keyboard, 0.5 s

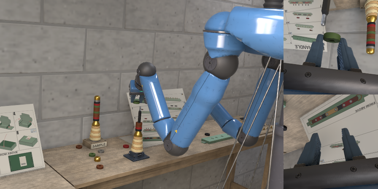R 291 494 1821, -16 81 57, -96 0 -26, 43. L 2 339 1546, -14 70 70, -98 -1 -19, 30. Base. Camera 622, 2 20 98, 100 -8 0

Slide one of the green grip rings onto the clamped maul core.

L> d17 f2 s2 e2 x5
